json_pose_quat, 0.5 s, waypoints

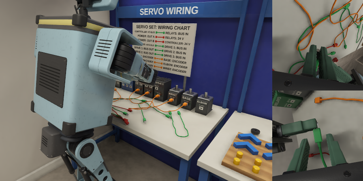R 414 258 154, 49 61 -62, -1 -71 -71, 32. L 457 294 130, 0 -71 -71, 1 -71 71, 7. Base. Camera -492 -757 566, 72 60 -34, 64 -77 2
{"right": {"position": [0.414, 0.258, 0.154], "rotation": [0.368, -0.894, 0.100, -0.235], "gripper": 0.032}, "left": {"position": [0.457, 0.294, 0.130], "rotation": [0.383, 0.924, 0.005, -0.003], "gripper": 0.007}, "base": [0.000, 0.000, 0.000]}

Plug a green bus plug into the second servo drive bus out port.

{"right": {"position": [0.426, 0.281, 0.130], "rotation": [0.372, -0.892, 0.100, -0.237]}, "left": {"gripper": 0.000}}
